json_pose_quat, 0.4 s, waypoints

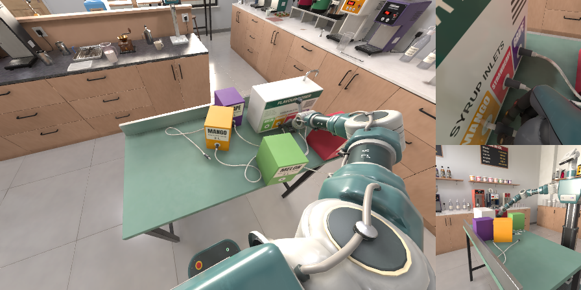R 540 -643 50, 57 33 -75, 1 -92 -39, 2, tips 15 35 124, 19 59 126, 6 45 62, -10 43 56, -22 42 51. Base. Camera 121 -38 689, 56 -24 -80, -40 -92 0
{"arm": {"position": [0.540, -0.643, 0.050], "rotation": [0.192, -0.935, 0.057, -0.293], "gripper": 0.002, "thumb": [0.015, 0.035, 0.124], "index": [0.019, 0.059, 0.126], "middle": [0.006, 0.045, 0.062], "ring": [-0.010, 0.043, 0.056], "little": [-0.022, 0.042, 0.051]}, "base": [0.000, 0.000, 0.000]}

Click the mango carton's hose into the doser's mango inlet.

{"arm": {"position": [0.541, -0.641, 0.051], "rotation": [0.192, -0.935, 0.056, -0.294], "gripper": 0.000, "thumb": [0.016, 0.063, 0.111], "index": [0.021, 0.031, 0.111], "middle": [0.006, 0.044, 0.063], "ring": [-0.010, 0.044, 0.056], "little": [-0.021, 0.042, 0.051]}}
